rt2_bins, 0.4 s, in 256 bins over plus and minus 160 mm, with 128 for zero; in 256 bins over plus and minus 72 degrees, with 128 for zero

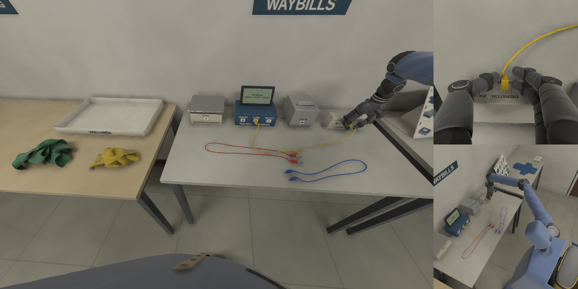R 972 -602 56, 8 1 -100, -13 99 0, 23, tips 0 -23 177, 15 22 178, -15 22 178. Base. Camera 136 11 638, 66 16 -73, 22 -97 -1

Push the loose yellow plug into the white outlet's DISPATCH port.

0 127 127 129 128 128 128 218 128 128 128 128 128 128 128 128 128 128 128 128
